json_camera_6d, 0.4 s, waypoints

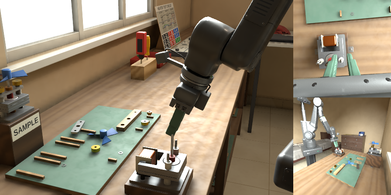R 62 71 747, -32 84 44, 34 -33 88, 22. Base. Camera 466, 0 -94 -35
{"arm": {"position": [0.062, 0.071, 0.747], "rotation": [-0.886, -0.428, 0.178, 0.336, -0.329, 0.882], "gripper": 0.022}, "base": [0.000, 0.000, 0.000]}

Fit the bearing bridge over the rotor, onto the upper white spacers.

{"arm": {"position": [0.025, 0.042, 0.772], "rotation": [-0.880, -0.437, 0.185, 0.346, -0.323, 0.881], "gripper": 0.062}, "base": [0.000, 0.000, 0.000]}
